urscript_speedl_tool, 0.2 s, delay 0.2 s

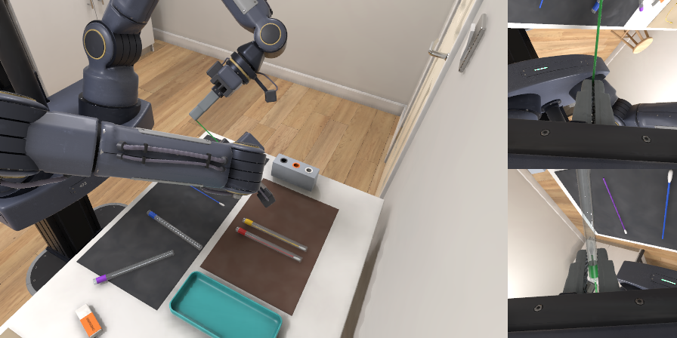R -16 513 563, -10 61 79, -68 54 -49, 11. L -97 444 617, -68 62 -38, -1 -54 -84, 1. Camera 651, 5 70 71, 100 -6 0

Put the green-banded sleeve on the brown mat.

speedl(in_tool([0.000, 0.000, 0.000, 0.00, 0.00, 0.00]), a=5) # right
rq_move(255) # right
speedl(in_tool([0.116, -0.002, 0.003, 0.00, 0.00, 0.00]), a=5) # left
rq_move(255) # left
